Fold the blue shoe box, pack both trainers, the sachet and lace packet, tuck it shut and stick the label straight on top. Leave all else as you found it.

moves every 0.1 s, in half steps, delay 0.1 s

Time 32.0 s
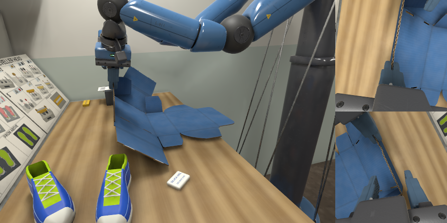C521 R451524430498591458401493489050e522499480 L456534407479593531596513526003e546498396

R512508467516468516500
hold
R501498502500498500500
R500500503 L500500503497502500500
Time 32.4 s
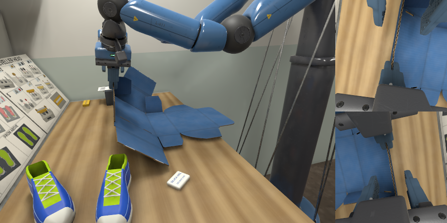C521 R453525426498593464404488474050e523497476 L456534407479593531596513526003e546498396

hold
hold
R498536488496502498460 L502498499500500500500
R496568480495502497460
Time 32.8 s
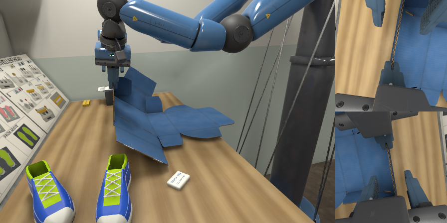C521 R452528425499593463404488475050e523498477 L456534408480593531596513525003e545498396

R497552487496502498460
R497516497 L500500500
R501502502500500500460
R503498500500500500468
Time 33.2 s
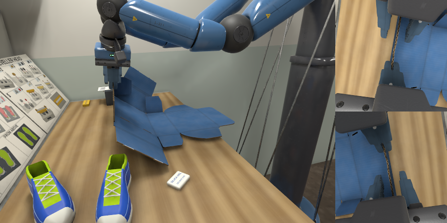C521 R452535423499592461404489476018e524499477 L456534407480593531596512525003e545498396

hold
hold
R500500500
hold
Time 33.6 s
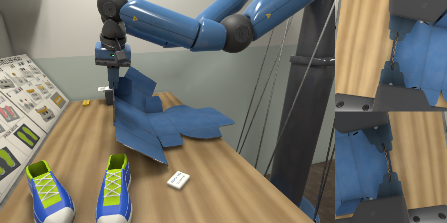C521 R452535423499592461404489475003e524499477 L456534407480593531596512525003e545498396

hold
hold
L503498500500500500522
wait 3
L500500500
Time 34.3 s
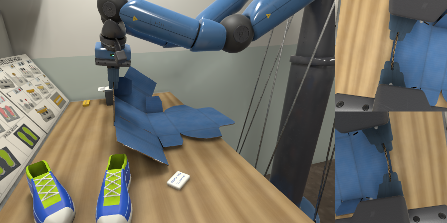C521 R452535423499592462404489476003e524498477 L456534407480593531596512525017e545498396

hold
L508478491502496499500
L524442475503492497500
L546436462510480494500
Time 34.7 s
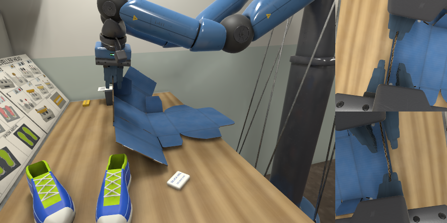C521 R452535423499592462404489476003e524498477 L457531406480593531596512527025e546499394

L570462452522460489500
L585488445531444487500
L589496444535436492500
L589498444537434495500
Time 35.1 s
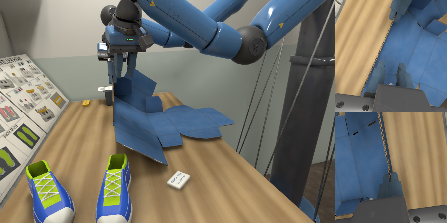C521 R452535423499592462404489475003e524498477 L473523395474588539581498558025e559512387

L589500447538434492500
R507490502498500507500 L587508448540436485500
R521476506494500518500 L583522449543438477500
R532466507493500526500 L574542454546440467500
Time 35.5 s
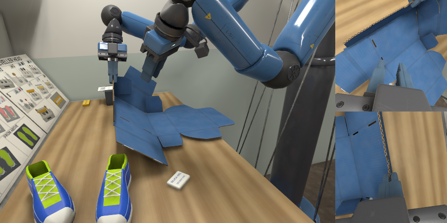C521 R453533423496592461404485476003e527503478 L492524383458578546543472586025e578525382

R535462507495500528500 L560566466546446459500
R535462507495500528500 L546584474545450457500
R533464509493500526500 L534594482543452464500
R532464507493500526500 L527596485541450471500
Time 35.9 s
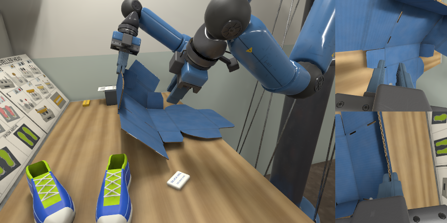C521 R461525425476587457410464477003e538515480 L504540376460573556494437578025e591530383

R532462507493500529500 L525596487542450473500
R533460509493500529500 L521574488532462479500
R533460509495500528500 L510534494514482491500
R526470507495500522500
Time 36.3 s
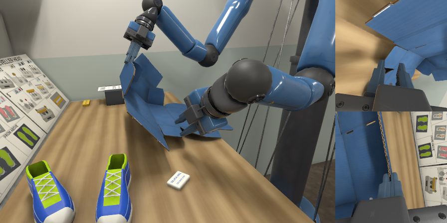C521 R469515427456577453421442480003e548522483 L508558373453564561461423551025e598533386

hold
R500498500500500503500
hold
hold
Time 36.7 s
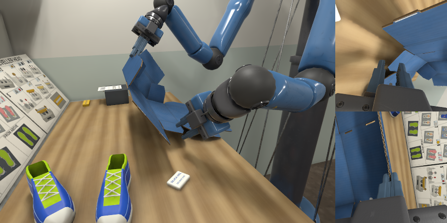C521 R470514427453574452424439480003e550524484 L508558373453564560460424551025e599533386

L500504500499500498475
L490536503
L479564512
L476552530
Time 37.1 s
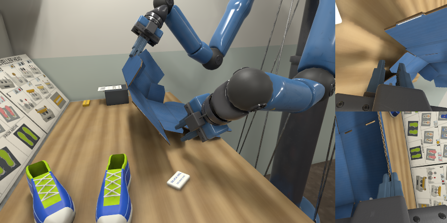C521 R470513427453574452424438480003e550524484 L507564374454565560460424551025e598533386

L482520544
L496486542
L511460532
L516446528
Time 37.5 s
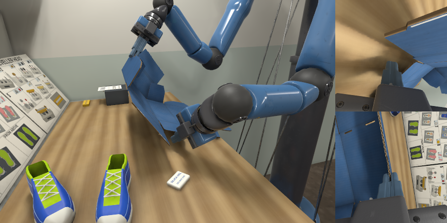C521 R470514428453575453424438479003e550524483 L504566382453565560460424552000e600534390

L514442533
L509448545500500500500
L501458554
L494474562
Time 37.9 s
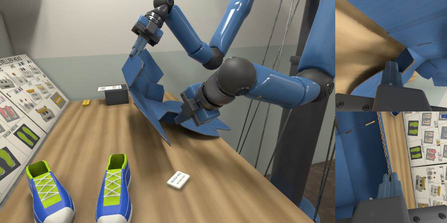C521 R470514427453574453424439479003e550524484 L507554390453566559460425552000e602535393

L491486555
L502492493
R500502500 L514492429500502503500
R500518497 L503488401495508512500
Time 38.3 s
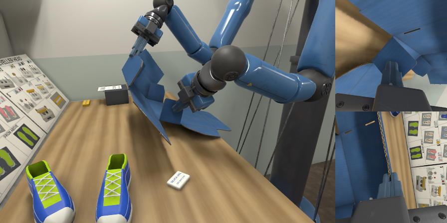C521 R470514428453574452424439480003e550524484 L507551391453566559460425552000e602535392

R500536497 L485480403487514522500
R500546500498500501500 L460470427477524535500
R500544503 L440464453469530547500
R501544504 L431460467465532552500
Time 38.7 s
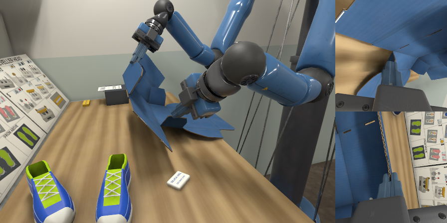C521 R470522427453574452424438480003e555527486 L501546375448562558485426566000e593531384

R501540502500498500500 L430456470466532549500
R500524500 L426448471475524536500
R500508500498500501500 L422444479485514523500
L432454515
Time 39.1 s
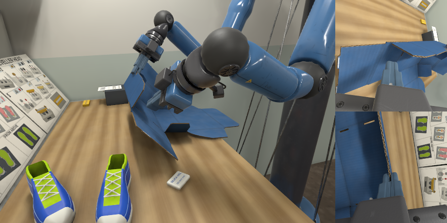C521 R470528428453574451424439480003e557528488 L484535369441557557521443579000e581524377

L453474550
L496504555
R501496502 L531530547
L546540545
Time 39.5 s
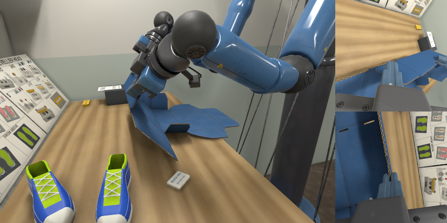C521 R470529428453574451424439480003e557528488 L478533378440557557523445580000e582526381

L541540552
L526534562
L510522559
L493496504
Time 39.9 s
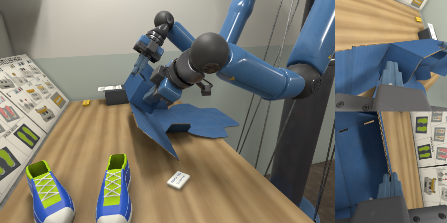C521 R471529427454574451424439479003e557528488 L485541390440556557523444580000e591531389

L478470443
L454450426
L440448438
L448482434504502486500
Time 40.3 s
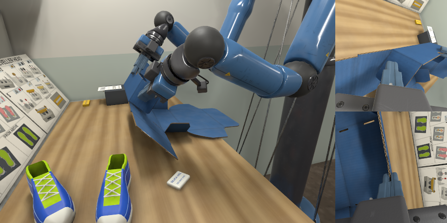C521 R470528427453574451424438480003e557528488 L476532379440556557524444580000e579524381

L463524424508502475500
L478550430509500474500
L492562444508500478500
L518558475
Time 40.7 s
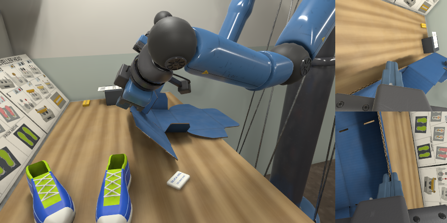C521 R470529428453574451424438480003e557528488 L471540365451561562515436576000e567512369

L545542504
L570510522
L584476532
L579462548
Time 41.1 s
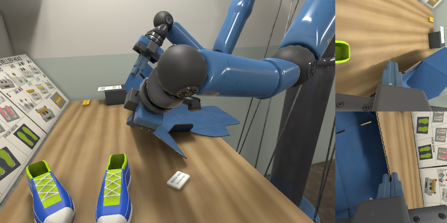C521 R471529427455574451424439478005e557528488 L482545366452562562513436575000e578522374

L568460566
L551466583
L536478593502502499500
L530508595
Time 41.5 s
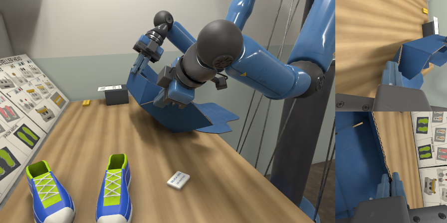C521 R470529428454574451424439478007e557528488 L495537380452563561512436576000e588529384

R502500499495504504500 L526534585
R517502502493502516500 L526532554
R534502506490502532500 L526518522
R540502508488502541500 L526512509
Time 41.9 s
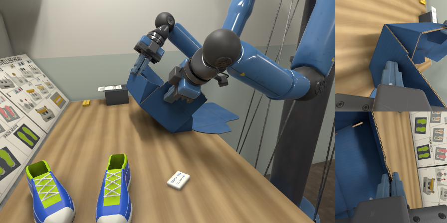C521 R473529428449569449429433480007e565532491 L500543394452563561512436576000e597533391

R542504507488502541500 L525510508
R538508508486502540500 L522510508
R533512509486502540500 L519512507
R532512507486502540500 L516514507
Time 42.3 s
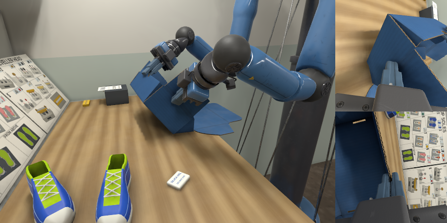C521 R482531431429544445455412487005e586537502 L506545396452563562513435575000e602535393

R532510507488500539500 L515514506
R521506503492500525500 L510508502
R508504501
hold
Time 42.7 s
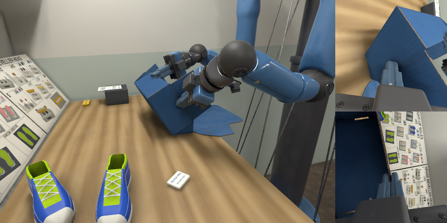C521 R487532432423528443471404493004e596537509 L509547397452563562513435575000e604535394

hold
hold
hold
R521504506499502506500 L522494508503500497500
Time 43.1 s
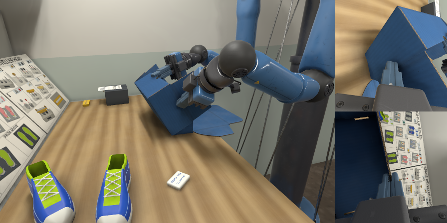C521 R486533432423528443471405492004e596537509 L508547397453563562513435575000e604535394

R541506512499506511500 L543490514503500495500
R550510516497508513500 L551490517503500495500
R547510516497508513500 L547494516505502496500
R539510512497508515500 L532502510502502499500
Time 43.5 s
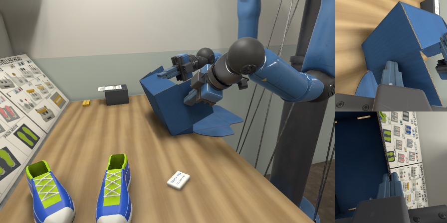C521 R495534435418521446479402494003e605536517 L517546399455563563510433574000e611537397

R528510508495506519500 L517508504498504501500
R524512504495504519500 L511512501500504503500
R523512502497504518500 L510512499498502504500
R523510502496504517500 L510512499497502503500
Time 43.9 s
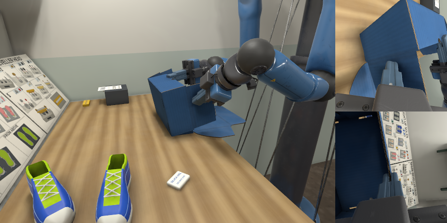C521 R502535436414506450494400499003e608534523 L522548400455563564513434574000e614537399

R523510502497504515500 L511510501497504503500
R521508503497502515500 L510508499
R514506501499500511500 L507506499500502503500
R504504499499500506500
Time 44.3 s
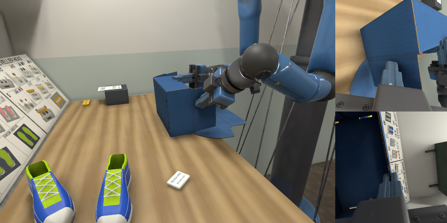C521 R506537437413496451504400501003e609533526 L524550400456563564516435575000e616537400

hold
hold
L508504494484492518540
L518508487468484537540
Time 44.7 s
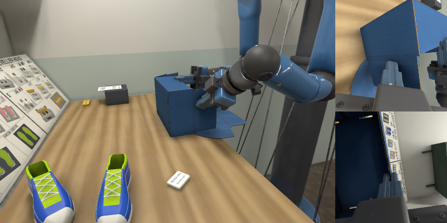C521 R507537437413495451505400501003e609533527 L524550400453563562517437576000e620537402

L527508485465484542540
L527506485463484544540
L521508488462482545540
L514510491462482545540
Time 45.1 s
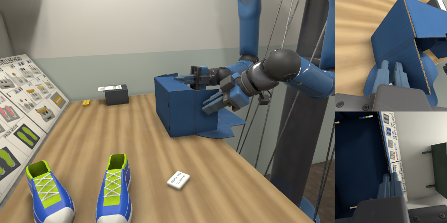C521 R507537437413495450505400501003e609533526 L529552397427557538522467592028e642533415

L501514502461482543500
L489518512464482538500
L484514524478484524500
L481506534492486506500
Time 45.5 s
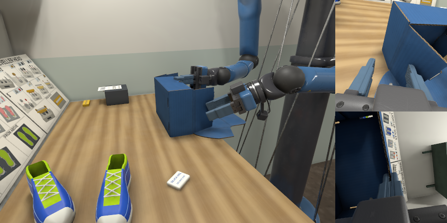C521 R507537437413495451505400501003e609533526 L529555398410540514515498599060e658528413

L475502539498488501500
L470502533500486500500
L465502524500484500500
L461500519500482500500
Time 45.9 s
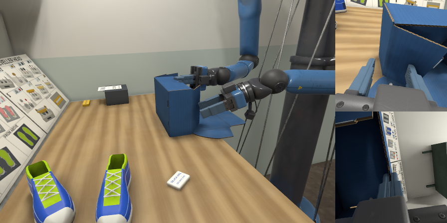C521 R506537437413495451505400501003e609533526 L523555405408539504504500600060e656530401

L458502509500476500500
L456502495498470501500
L456498485498470501500
L455498475500478500500
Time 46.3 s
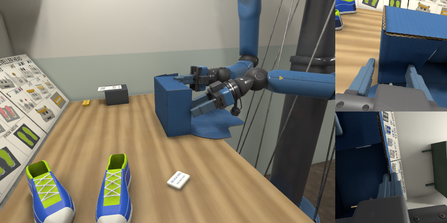C521 R506537437412494452506400501003e609533526 L515555405409538486485501599060e645533396

L457500471500486500500
L459500472
L468500480
L485500489
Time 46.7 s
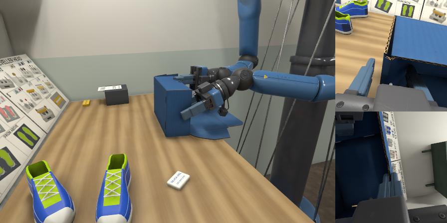C521 R506537437413494452506400501003e609533526 L506555400410538478477501597060e637535399

hold
hold
L500500500500500500460
L500500500500500500460
L499500498500500500460
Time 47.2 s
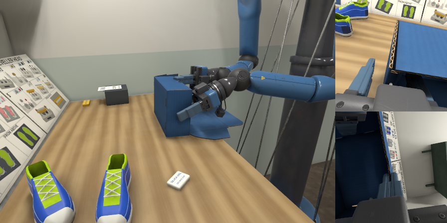C521 R506537437413494451506400501003e609533526 L505555399410538479477501597061e636536400

L499500498500498500460
L502500499500498500460
hold
hold
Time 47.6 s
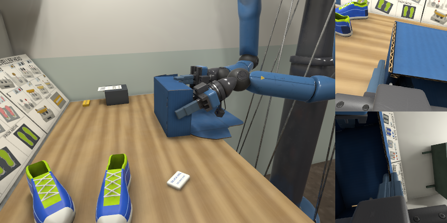C521 R506537437413495450506400501003e609533526 L505555399410538479477501597020e637536400

L499500498500490500500
L499500496500482500500
L498500494500478500500
L498500494500476500500
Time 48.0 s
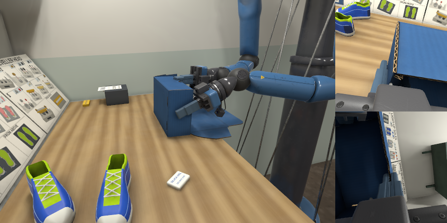C521 R506537437413495450506400501003e609533526 L505555398411538473471500596015e635536399

L499500496497474500500
L499500496497474500500
L497500497
L496500498499488498500
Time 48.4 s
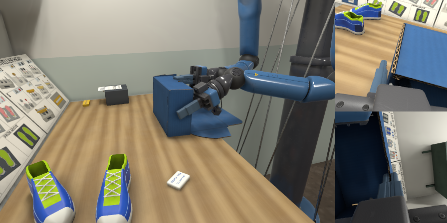C521 R506537437413494451506400501003e609533526 L505555398415538462459500591019e632536399

L496500498
hold
L496500498497490500540
L496500498497490500540
L496500498499490498540
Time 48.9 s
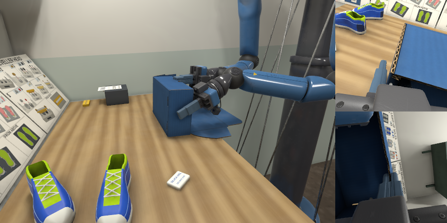C521 R506537437413494451506400501003e609533526 L506555398416538462459500591019e632536399

L496500498499492498540
L496500498499492498540
L497500500497494500527
hold
